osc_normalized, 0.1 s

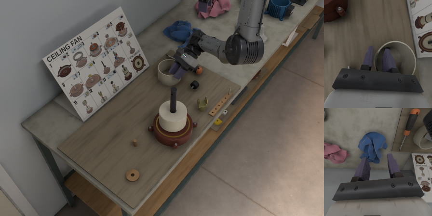R 60 -56 247, 0 0 -100, 67 74 0, 45. L 258 139 74, 70 25 -67, 33 -94 0, 26. Base. Camera 615 1105 1105, -19 -60 -78, -96 30 0

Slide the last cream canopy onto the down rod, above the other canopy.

[0.000, 0.000, 0.000, 0.000, 0.000, 0.000, 0.04, 0.000, 0.000, 0.000, 0.000, 0.000, 0.000, 1.00, 0.000, 0.000, 0.000]
